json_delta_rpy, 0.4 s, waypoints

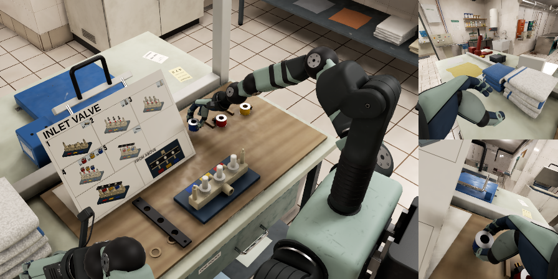R 653 -256 62, 18 47 -86, 94 -33 1, 29, tips 13 18 104, 20 59 105, 5 59 105, -9 35 49. L 481 440 268, 63 -31 -71, -45 -89 0, 44, tips 13 -11 104, 19 -67 105, 5 -68 105, -8 -33 56. Camera -71 648 1060, 43 -59 -68, -81 -59 0

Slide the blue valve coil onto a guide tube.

{"right": {"position": {"x": -70.4, "y": 44.5, "z": 46.8}, "rotation": {"roll": 0.4, "pitch": 0.4, "yaw": -12.1}, "grip": 0.18, "thumb": {"thumb_x": 0.7, "thumb_y": 13.6, "thumb_z": -2.9}, "index": {"index_x": -0.8, "index_y": -6.6, "index_z": -1.3}, "middle": {"middle_x": -0.1, "middle_y": -7.8, "middle_z": -2.3}, "ring": {"ring_x": 0.0, "ring_y": 0.8, "ring_z": -1.4}}, "left": {"position": {"x": -0.9, "y": 0.3, "z": 0.3}, "thumb": {"thumb_x": 0.4, "thumb_y": 0.5, "thumb_z": 0.0}, "index": {"index_x": 0.0, "index_y": 0.1, "index_z": 0.0}, "middle": {"middle_x": 0.0, "middle_y": 0.1, "middle_z": 0.0}, "ring": {"ring_x": 0.0, "ring_y": 0.0, "ring_z": 0.1}}}
